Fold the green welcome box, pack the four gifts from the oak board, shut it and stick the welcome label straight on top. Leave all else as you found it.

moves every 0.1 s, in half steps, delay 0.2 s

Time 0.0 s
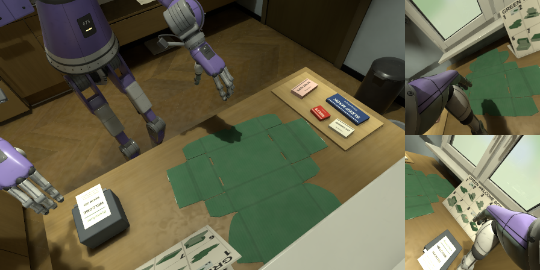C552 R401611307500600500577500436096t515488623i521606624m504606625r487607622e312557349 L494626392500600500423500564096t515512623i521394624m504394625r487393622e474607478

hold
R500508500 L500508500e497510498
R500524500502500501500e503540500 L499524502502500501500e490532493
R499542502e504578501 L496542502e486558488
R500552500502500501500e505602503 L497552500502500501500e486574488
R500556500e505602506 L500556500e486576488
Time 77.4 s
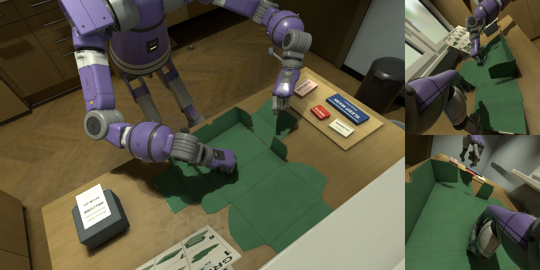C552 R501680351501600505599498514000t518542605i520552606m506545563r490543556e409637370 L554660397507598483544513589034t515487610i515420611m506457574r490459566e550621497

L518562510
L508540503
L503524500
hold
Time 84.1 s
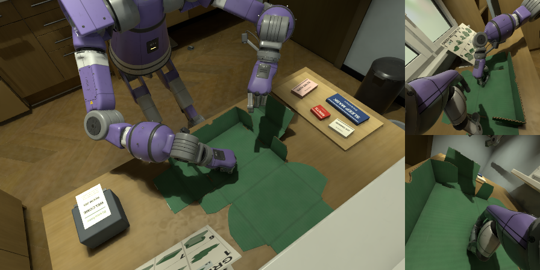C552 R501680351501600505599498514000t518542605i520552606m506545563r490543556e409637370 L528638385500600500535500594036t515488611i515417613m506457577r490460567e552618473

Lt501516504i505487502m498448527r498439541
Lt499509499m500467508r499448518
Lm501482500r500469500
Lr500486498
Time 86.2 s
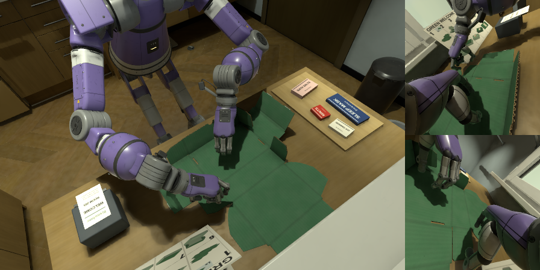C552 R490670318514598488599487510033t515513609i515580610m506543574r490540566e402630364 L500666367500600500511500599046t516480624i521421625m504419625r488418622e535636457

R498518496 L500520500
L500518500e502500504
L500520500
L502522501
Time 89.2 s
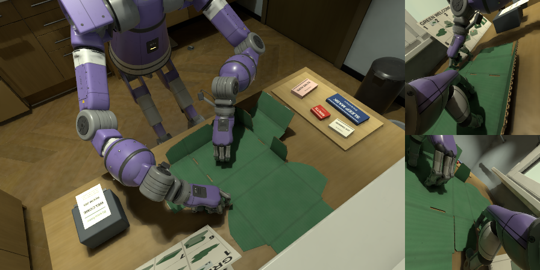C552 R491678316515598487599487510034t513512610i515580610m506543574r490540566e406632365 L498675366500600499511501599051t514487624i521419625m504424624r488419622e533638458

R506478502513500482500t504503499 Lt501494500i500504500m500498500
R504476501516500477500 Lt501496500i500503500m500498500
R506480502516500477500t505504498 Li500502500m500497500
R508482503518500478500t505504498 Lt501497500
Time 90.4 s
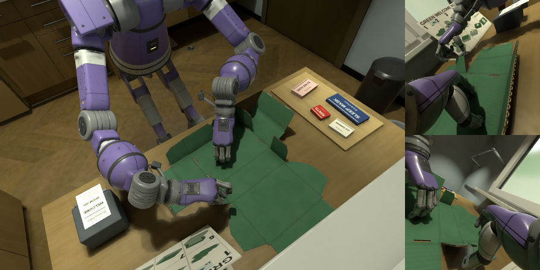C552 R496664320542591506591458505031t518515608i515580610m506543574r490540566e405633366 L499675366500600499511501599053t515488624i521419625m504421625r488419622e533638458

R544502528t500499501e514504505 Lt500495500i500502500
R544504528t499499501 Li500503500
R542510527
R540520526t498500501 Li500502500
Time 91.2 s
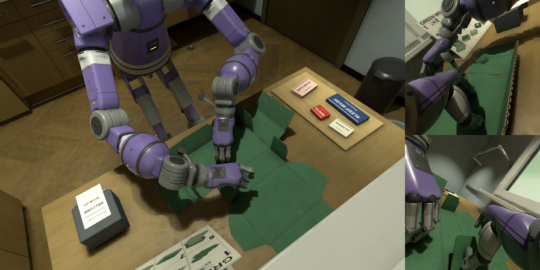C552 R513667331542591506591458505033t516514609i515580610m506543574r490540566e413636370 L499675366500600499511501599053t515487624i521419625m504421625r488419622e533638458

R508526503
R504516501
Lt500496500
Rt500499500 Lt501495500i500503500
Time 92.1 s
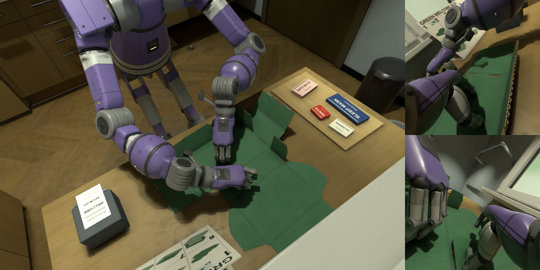C552 R515673333542591506591458505033t515513609i515580610m506543574r490540566e416638372 L499675366500600500511500599053t515487624i521419625m504421625r488419622e533638458

R466456471 Lt500497500
R468474473501496506500t499500500
R474492477499486519500
R484506484497480529500
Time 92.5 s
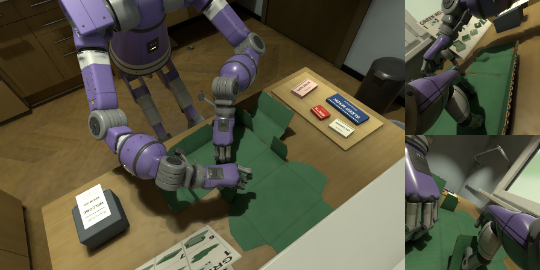C552 R509664328541591506591459505033t517513609i515580610m506543574r490540566e411635368 L499675366500600499511501599053t515488624i521419625m504421625r488419622e533638458

R486508485497478532500
R488510486497478532500
R488510486496478534500
R488510486496478534500 Li500501501
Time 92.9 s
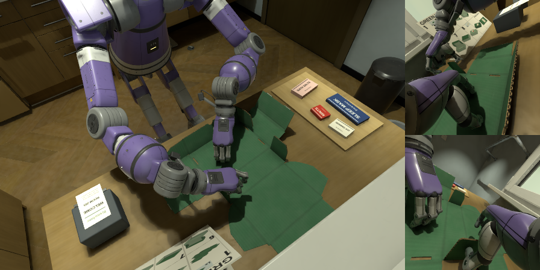C552 R504666326520598509596479520033t516513609i515580610m506543574r490540566e419626363 L499675366500600499511501599053t515488624i521419625m504421625r488419622e533638458

R488508486497478532500 Lt500497501
R489506488497482525500
R495504494498492513500 Li500501500
hold
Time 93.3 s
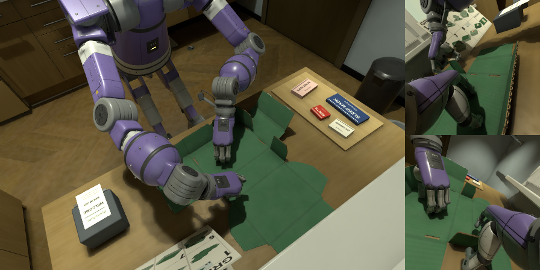C552 R501667323497600507594500535033t516513609i515580610m506543574r490540566e430615360 L499675366500600499511501599053t515488624i521420625m504420625r488419622e533638458

Lt500496500i500502500
Lt501495500
Rt501506497i501496497
hold
Ri501496498
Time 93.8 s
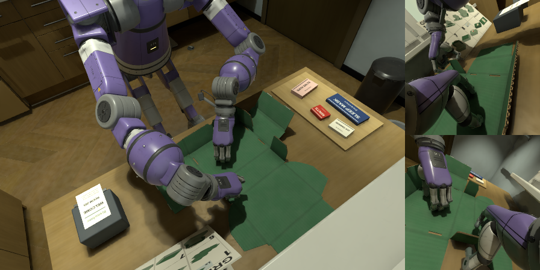C552 R500667323495600507593502535033t516513609i515580610m506543574r490540566e431614360 L499675366500600499511501599053t515487624i521419625m504420625r488419622e533638458

Rt500504499i500496499 Lt500496500
Rt500504500i500495500 Lt500497500
Ri500495500
Ri500495500 Li500501500
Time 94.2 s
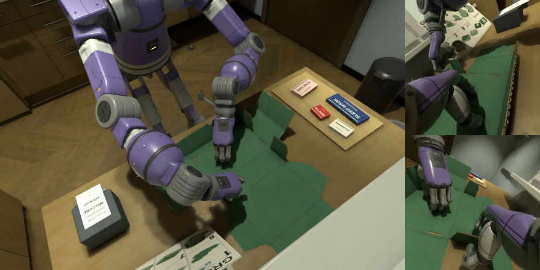C552 R500667323495600507593502535023t516520606i516574607m506543574r490540566e431614360 L499675366500600499511501599053t515487624i521419625m504420625r488419622e533638458

Rt500501500i500495500
Rt500501500i500495500
Rt501503500i501495500
Rt501504500i501495500
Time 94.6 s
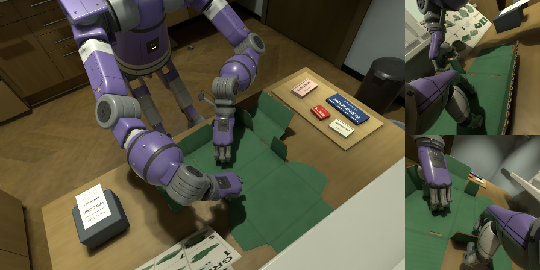C552 R500667323495600507594502535017t517523607i517568608m506543574r490540566e431614360 L499675366500600499511501599053t515488624i521419625m504420625r488419622e533638458

Rt501504500i501495500
Rt500504500i500495500
Rt500504500i500495500
Rt500504500i500495500
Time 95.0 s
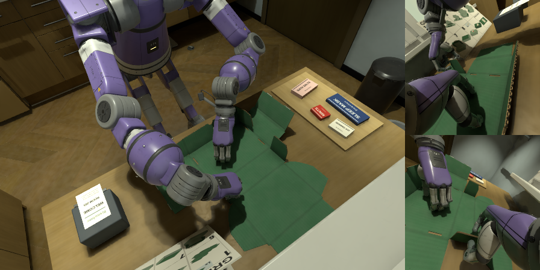C552 R500667323495600507594502535010t517527607i518562608m506543574r490540566e431614360 L499675366500600499511501599053t515488624i521419625m504420625r488419622e533638458

Rt500504500i500495500
Rt500504500i500495500
Rt500499500i501495500
Rt500500499i500499499
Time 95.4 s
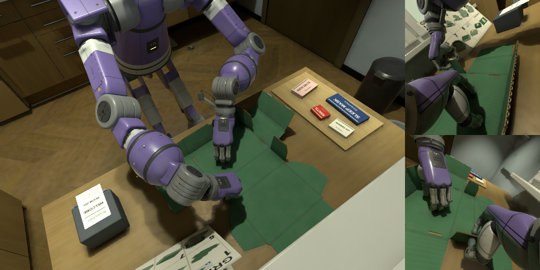C552 R500667323495600507593502535002t517532607i519555608m506543574r490540566e431614360 L499675366500600499511501599053t515488624i521419625m504420625r488419622e533638458

Rt501506497i501496497m500500498r500500499
Rt502514493i502490492m500500497r500500497
Rt503521488i504484488m500500497
Rt503521487i503486490m500500497r500500497
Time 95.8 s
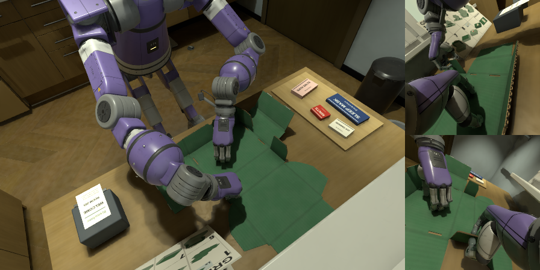C552 R500667323495600507593502535000t517534606i520550605m506544574r490540565e431614360 L499675366500600499511501599053t515488624i521419625m504420625r488419622e533638458

Rt503522486i503484489m500500497r500500497
R500500500
R498496506497500498500m500500497r500500497
R492492511492500494500m500500497r500500497
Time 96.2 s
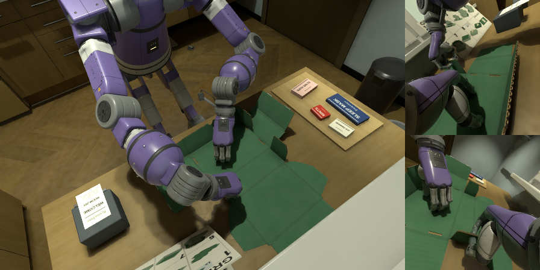C552 R500667323495600507593502536000t517535606i520550605m506545572r490541562e431614360 L499675366500600499511501599053t515488624i521419625m504420625r488419622e533638458

R485488518487500491500m500500497
R479488527484498489500t504522485i504483487m500500497r500501497
R473490535482494487500e414536503
R470494540482488487500m500500497
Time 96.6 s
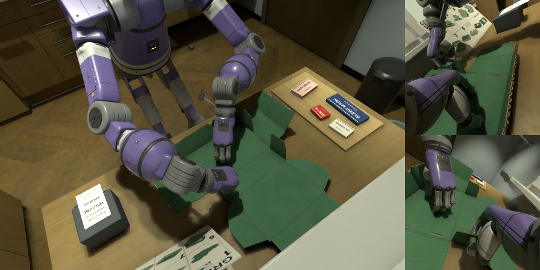C552 R499665326500600499593500536000t517535607i520550606m506546569r490541558e423620360 L499675366499600499511501599053t515488624i521420625m504420625r488419622e533638458

R468500541480482486500i504483486m500500497r500501499
R470508540479480488500 Lt500495500i500501500
R469514537480480491500
R470520535481482492500m500499498r500501500
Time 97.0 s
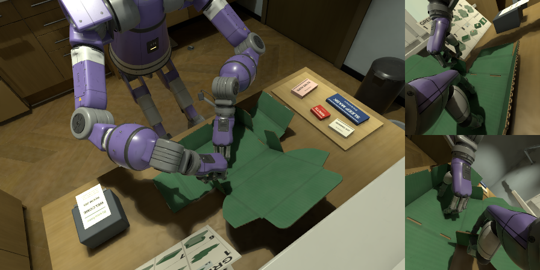C552 R494663333511598484589497545000t517536607i520550606m506546566r490542556e407626361 L498675366499600499511501599053t515488624i521420625m504421625r488419622e533638458

R475524532483488493500
R480526525485492494500 Lt500496501
R482528519487496494500
R485528514490500493500
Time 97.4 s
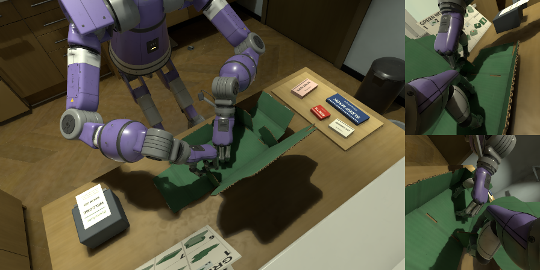C552 R489665340521594472583498555000t517536606i520550606m507546564r490543556e395630365 L498675366499600499511501599053t515488624i522420625m504420625r488419622e533638458

R489526512493500495500
R493520507496500499500 Lt500495500i499502500
Lm500501500
hold
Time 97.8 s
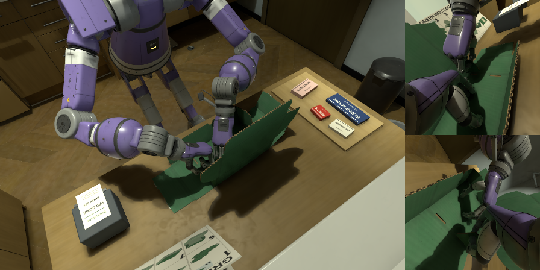C552 R487668343526590466583498556000t518536606i520550606m507545564r490543556e389633368 L498675366500600500511500599053t515488624i522420625m504420625r488419622e533638458

R498510499
hold
L505514506t500496500
L509488509
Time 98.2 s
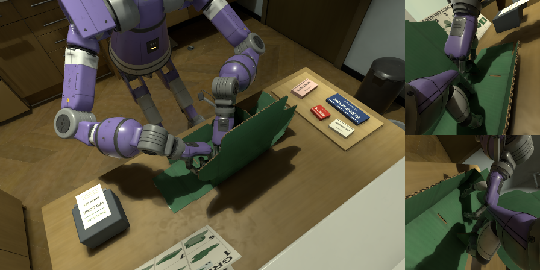C552 R487669343526590465583498556000t518536606i520550606m507545564r490543556e388633368 L498675366500600500511500599053t515488624i521420625m504420625r488419622e533638458

L514456512
L516424516t500502500i500500501m500499500
L521422529500498500500i500499500
R500500500500500500500 L496522495500500500500
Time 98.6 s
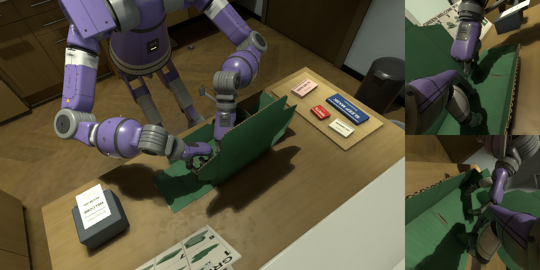C552 R487669343525590465583498556000t518536606i520550606m507545564r490543556e388633368 L500669368500600500511500599048t515484624i521421625m504421625r488419622e534637458

L487554481m500499501
hold
hold
hold
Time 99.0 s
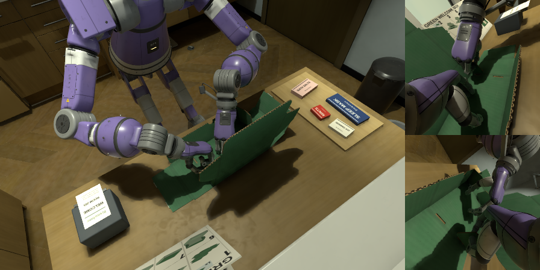C552 R487668343526590465583498556000t518536606i520550606m507545564r490543556e387633368 L500669368500600500511500599052t515486624i521420625m504420625r488419622e534637459

hold
Rt502520486i504483486m500500499
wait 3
R497514498 L503474507
R495520497502502504500 L508446516502498501500
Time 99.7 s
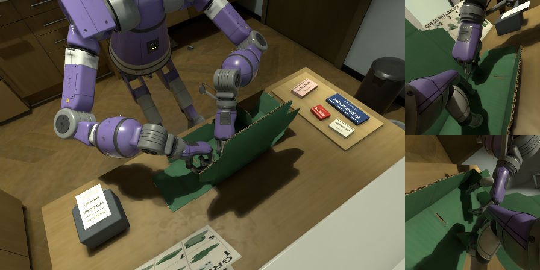C552 R487668343526590465583498556000t518536606i520550606m507545563r490543556e387633368 L500669368500600500511500599052t515486624i521420625m504419626r488419622e535637459

R495520497 L521436537501496498500
L528446554501494498500
L537454570500492500500
L539462581502492501500e540474572
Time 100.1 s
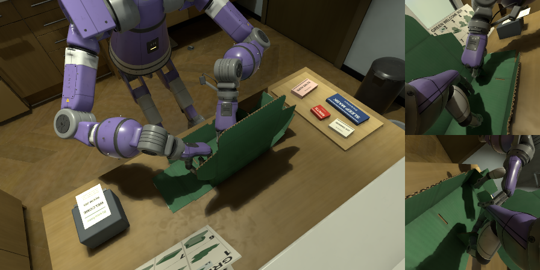C552 R486669343525591466583499556000t517536606i520550606m507545563r490543556e387633368 L502660372500600500509500600052t515486624i521420625m504419626r488419622e538634460

L541468585502492501500e540470579
L542470583502492501500e533466585
L546480577502492501500
L547494565502494501500
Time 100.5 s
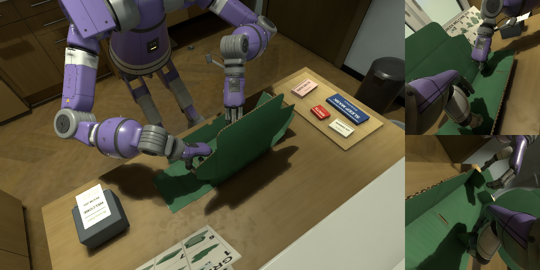C552 R486670343525591466583499556000t517536606i520550606m507545563r490543556e387633368 L510651388500600499504501600052t515486624i521420625m504419626r488419622e546629474

L539514549
L529526532
L516526516
L505522506
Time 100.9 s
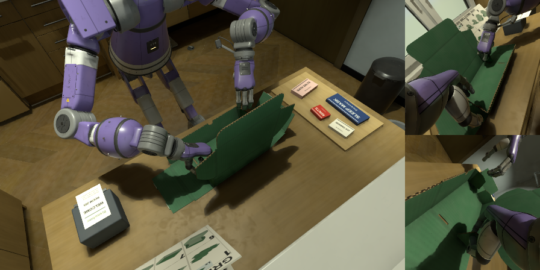C552 R486670343525591466583499556000t517536606i520550606m507545563r490543556e387633368 L519650402500600500500500600052t515486624i521420625m504419626r488419622e550622492

L500518500
L500518497
L505516489
L509514480
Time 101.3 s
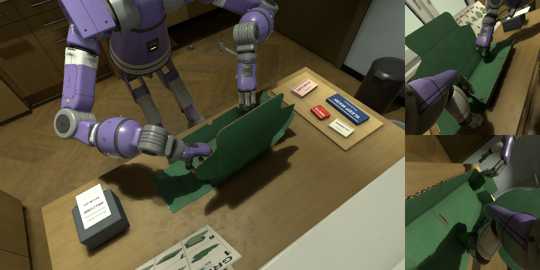C552 R486670343525591466583499556000t517536606i520550606m507545563r490543556e387633368 L521654404500600500500500600052t515486624i521420625m504419626r488419622e549622496

L511516474
L511518474
L507514483
hold
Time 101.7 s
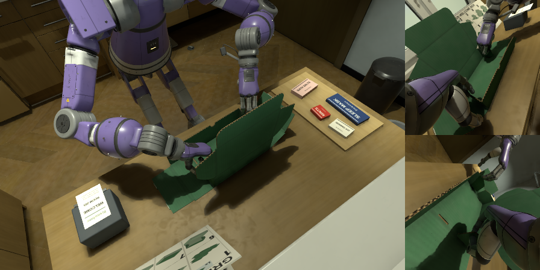C552 R486670343525591466583499556000t517536606i520550606m507545563r490543556e387633368 L522657401500600500500500600052t515486624i521420625m504420625r488419622e549624494

L500496503
Rt503520488i504482485 L504484505
L508468506
L514458508
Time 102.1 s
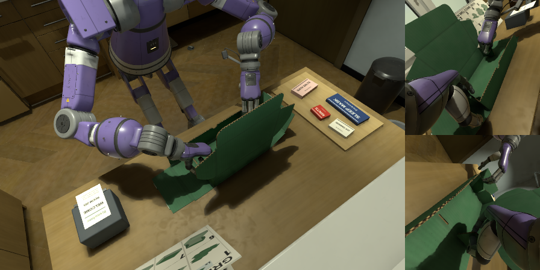C552 R486670343525591466583499556000t517536606i520550606m507545563r490543556e387633368 L523658399500600500500500600052t515486624i521420625m504419625r488419622e548625492

L525452506496506499500
L538448502492516501500
L552448502489524502500
L563450508486526502500
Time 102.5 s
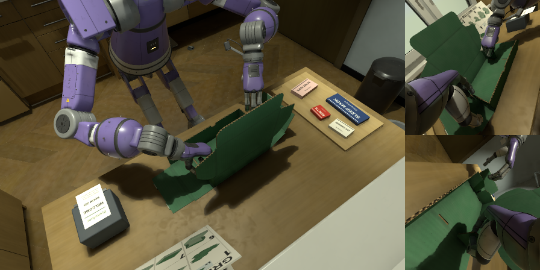C552 R486670343525591466583499556000t517536606i520550606m507545563r490543556e387633368 L526650400500600499501501600052t515486624i521420625m504419626r488419622e551620494

L572464516486526502500
L580482525485524504500
L585504533485522504500
L581522535485520504500
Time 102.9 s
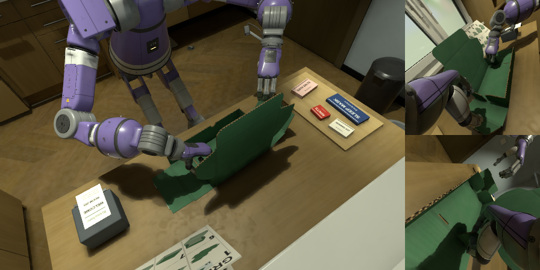C552 R486670343525591466583499556000t517536606i520550606m507545563r490543556e387633368 L538640402498599490519510598052t515486624i521420625m504419626r488419622e553611501

L571542535481516506500
L559558531478510507500
L540570523478504507500
L524572514478502507500
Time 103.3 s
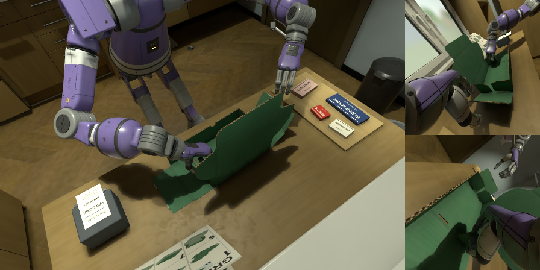C552 R486670343525591466583499556000t517536606i520550606m507545563r490543556e387633368 L556645409491597477533525591052t515486624i521420625m504419626r488419622e550608513

L510558507482500505500e481534509
L503540502489500502500e489520505
L500520500e494512501
L498510499499500502500e497506500
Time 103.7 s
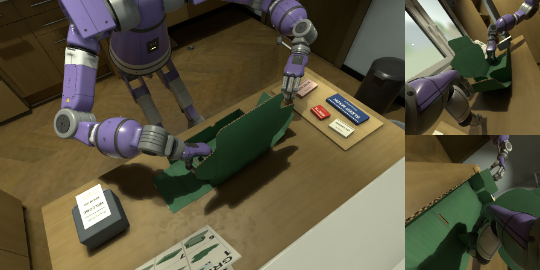C552 R486670343525591466583499556000t517536606i520550606m507545563r490543556e387633368 L560657411486592464532539586052t515486624i521420625m504419626r488419622e547614515

R500508497500500500500
hold
hold
hold
